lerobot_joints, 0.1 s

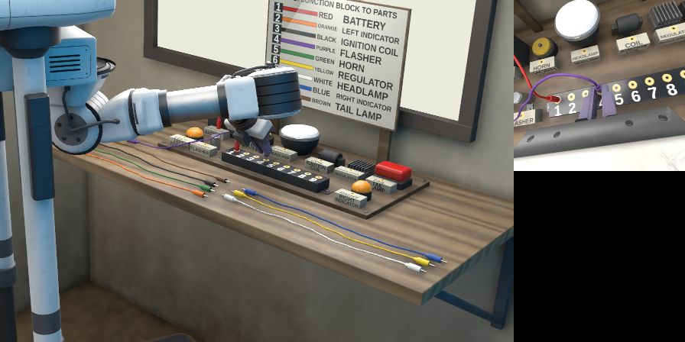R joints 35 102 -102 118 54 -58 78, 775 211 70, 61 23 -76, 35 -94 0, 10. Torso joints 627. Base. Camera -218 -1372 727, 49 80 -36, 86 -51 5
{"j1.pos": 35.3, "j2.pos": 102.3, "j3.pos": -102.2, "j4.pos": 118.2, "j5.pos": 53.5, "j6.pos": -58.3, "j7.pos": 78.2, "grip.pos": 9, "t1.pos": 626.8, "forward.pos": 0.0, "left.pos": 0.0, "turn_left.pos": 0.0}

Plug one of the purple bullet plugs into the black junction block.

{"j1.pos": 35.1, "j2.pos": 101.5, "j3.pos": -102.9, "j4.pos": 117.8, "j5.pos": 52.6, "j6.pos": -58.3, "j7.pos": 78.4, "grip.pos": 0, "t1.pos": 626.6, "forward.pos": 0.1, "left.pos": 0.0, "turn_left.pos": 0.0}
